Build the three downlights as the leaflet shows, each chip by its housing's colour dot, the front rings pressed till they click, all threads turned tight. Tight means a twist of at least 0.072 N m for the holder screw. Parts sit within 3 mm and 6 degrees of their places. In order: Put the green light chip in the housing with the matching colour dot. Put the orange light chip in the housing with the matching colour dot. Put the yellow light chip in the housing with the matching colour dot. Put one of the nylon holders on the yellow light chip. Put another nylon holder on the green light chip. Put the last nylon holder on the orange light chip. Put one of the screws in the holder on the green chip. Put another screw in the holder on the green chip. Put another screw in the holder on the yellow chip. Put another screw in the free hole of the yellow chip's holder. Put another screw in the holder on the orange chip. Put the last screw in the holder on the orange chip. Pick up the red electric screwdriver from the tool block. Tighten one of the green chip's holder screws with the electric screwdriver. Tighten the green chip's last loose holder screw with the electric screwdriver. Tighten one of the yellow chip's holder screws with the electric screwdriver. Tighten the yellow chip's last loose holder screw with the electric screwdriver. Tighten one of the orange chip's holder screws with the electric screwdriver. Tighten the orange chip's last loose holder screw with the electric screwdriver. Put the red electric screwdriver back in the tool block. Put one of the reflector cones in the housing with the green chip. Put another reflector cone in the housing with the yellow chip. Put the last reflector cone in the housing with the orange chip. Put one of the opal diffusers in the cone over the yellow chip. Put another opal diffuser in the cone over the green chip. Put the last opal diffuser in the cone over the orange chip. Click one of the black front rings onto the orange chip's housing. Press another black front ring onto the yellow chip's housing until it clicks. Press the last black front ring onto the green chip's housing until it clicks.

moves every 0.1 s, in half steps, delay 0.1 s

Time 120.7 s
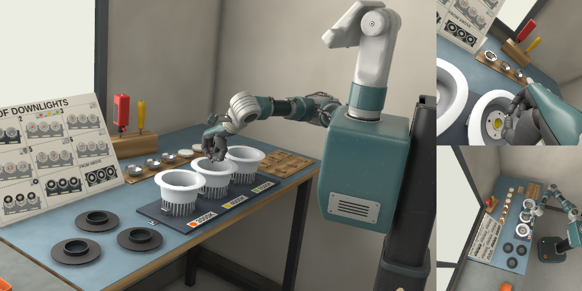C519 R510642609502600502435500576000t518535606i519554608m507543569r490540562l479539556e593602638

R500524494
hold
hold
hold
R499506496497500497500
R497512494496502496500
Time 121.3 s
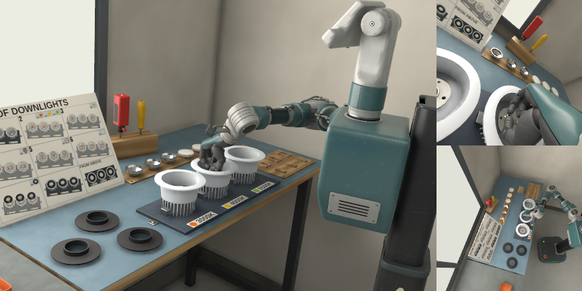C519 R509648607501600501435500576000t517535606i519554608m507543569r490540562l479539556e592604637

R497512494
R499508496
R502504496
R502504496
hold
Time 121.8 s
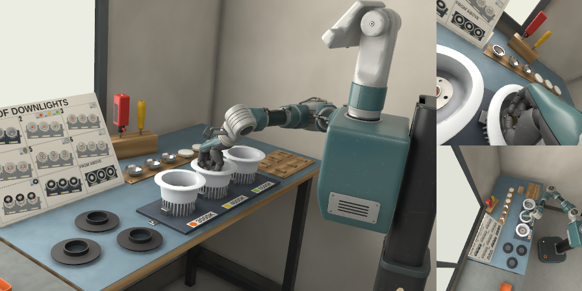C519 R509651606503600499436503577000t517535606i519554608m507543569r490540562l479539556e591605637

hold
R501498499
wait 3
R500500497
R500502497
hold
hold
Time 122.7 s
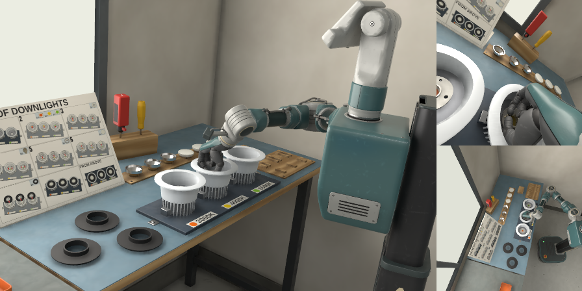C519 R509652606503600499436503577000t517535606i519554608m507543569r490540562l479539556e591606637

hold
R501502499
R501504499t501502499i500499500
Rt500501500
Rt500499500i500501500
R501500499t500498500i500502500
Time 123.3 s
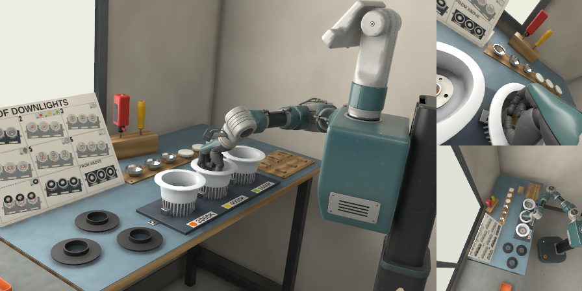C519 R509652606503600499436503577000t518534606i519554608m507543569r490540562l479539556e591606637

Rt500497500i500503500
Rt500497500i500504500
Rt500497500i499504500
Rt500496500i499505500
R500498497i499506501
R501496499t500495501
R501494501t499495502i498507502
R501494501t499494502
Ri498507502
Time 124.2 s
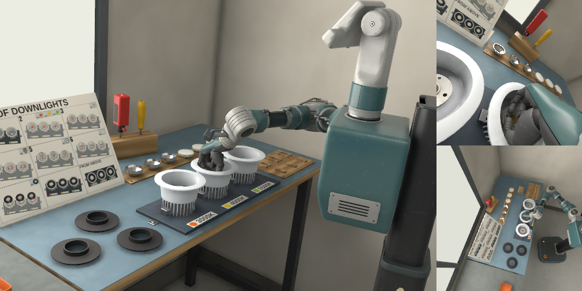C519 R509652607504600499436503576002t518532605i519556607m507543569r490540562l479539556e592606637

hold
Rt500497501i499507501m500500505r500500504l500500504
Ri499503500
R499486499t500498501i500501500m500500502r500500502l500500502
R500464500t500498500m500501498r500500498l500500498
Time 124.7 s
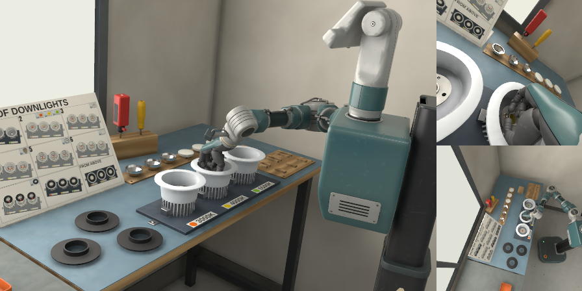C519 R510652607503600499436503577004t517532606i518558607m507543573r490540565l479539559e592606637

R504438510i500501500m500500498r500500498l500500498
R509422524501500499500t500501500i499502500m499500500r499500500l501500500
R515434552504502496500i499504501m499500502r500500502l500500502
R521468579505504493500
R526498599506506492500m500500502r500500502
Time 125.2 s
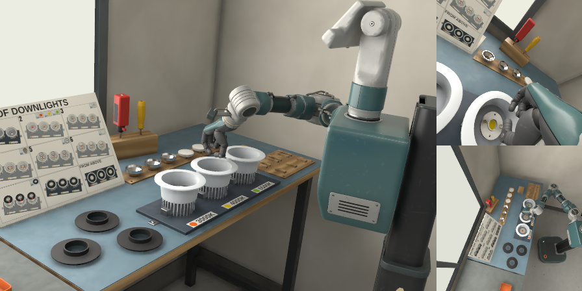C519 R512637617505600501437503577007t517531606i518562608m506544573r490540565l478539559e597599638

R528508607506506492500i500501500r500500501
R528508607507506493500
R527508606507506493500
R527510606507506493500
R527510606507506493500
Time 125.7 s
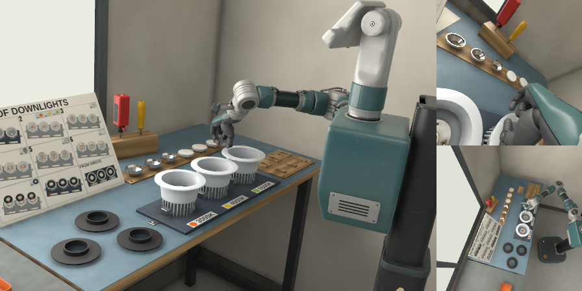C519 R519640645513599505441503581007t517531606i518563608m506543574r490540566l478539559e610596638

R527508606507506493500
R527508606509506492500e516490499
R527508606509506492500e510492499
R527508606507506493500e506494500
R527510606507506493500
